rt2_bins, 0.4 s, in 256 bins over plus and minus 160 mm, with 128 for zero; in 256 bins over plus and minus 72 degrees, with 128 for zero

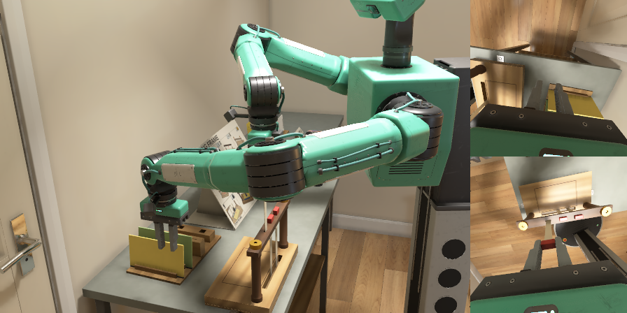R 407 186 343, -1 0 -100, -30 -95 0, 25. L 654 243 179, 0 0 -100, 94 -33 0, 24. Base. Camera 424 1290 802, 5 -94 -35, -100 -4 -3

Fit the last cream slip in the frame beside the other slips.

0 128 127 72 129 129 128 255 128 128 128 128 128 128 200 128 128 128
